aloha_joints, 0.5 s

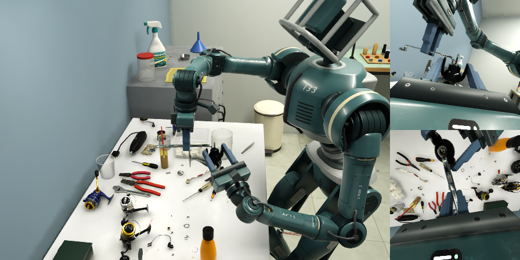R joints 101 2 -87 66 -82 95 -100, 509 44 1028, 4 3 -100, 28 96 4, 12. L joints 5 18 -9 108 -53 56 -77, 426 71 1008, 22 -87 43, -97 -20 9, 56. Torso joints 354. Base. Camera 691 967 1609, -19 -85 -49, -97 23 -2
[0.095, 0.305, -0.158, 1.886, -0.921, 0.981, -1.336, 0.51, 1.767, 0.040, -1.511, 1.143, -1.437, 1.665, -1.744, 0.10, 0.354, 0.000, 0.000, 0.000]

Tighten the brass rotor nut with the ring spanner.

[0.096, 0.305, -0.158, 1.886, -0.920, 0.981, -1.337, 0.42, 1.805, 0.064, -1.529, 1.271, -1.512, 1.613, -1.676, 0.00, 0.354, 0.000, 0.000, 0.000]
